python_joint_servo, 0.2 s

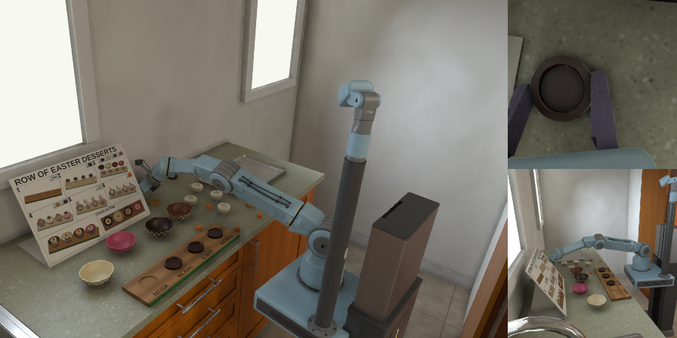R joints -15 69 -23 43 48 40 119, 881 159 20, 63 31 -71, 44 -90 0, 54. Torso joints 511. Base. Camera -422 1034 884, 56 -71 -43, -76 -64 7
arm.servo_j([-0.270, 1.212, -0.403, 0.757, 0.839, 0.694, 2.077])
arm.gripper.move(0.054)
torso.move(0.511)
base.move(0.000, 0.000, 0.000)

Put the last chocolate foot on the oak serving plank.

arm.servo_j([-0.271, 1.205, -0.410, 0.756, 0.831, 0.706, 2.083])
arm.gripper.move(0.053)
